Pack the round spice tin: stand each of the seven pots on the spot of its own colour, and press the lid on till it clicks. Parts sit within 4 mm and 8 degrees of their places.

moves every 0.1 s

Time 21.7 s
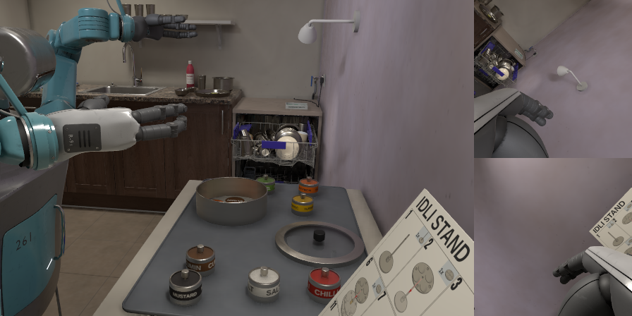C516 R465524389524491597597510477096t515488623i521606624m504606625e430595325 L468492514599494488487482403096t515512623i521394624m504394625e374510547

hold
Lm500502500
Li498500500m500519499
Li496500500m500544485
Li495500500m501555462
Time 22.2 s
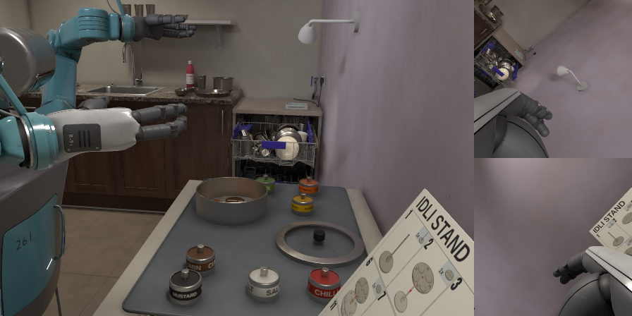C516 R465524389524491597597510477096t515488623i521606624m504606625e430595325 L468492514599494488487482403092t515512623i519394624m504417622e374510547

Lm502540457
Li498500500m502517469
Lm501504487
Lm500502493
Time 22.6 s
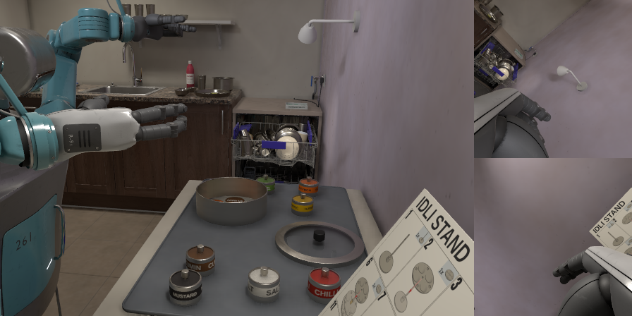C516 R465524389524491597597510477096t515488623i521606624m504606625e430595325 L468492514599494488487482403072t515512623i516395624m506456578e374510547

Lm500500495
R499496500e492494491 L499496500m500500497e497496498
R498488500e480481479 L497489500e491487496
R497480500500500499500e472469474 L496480500500500499500e488477494
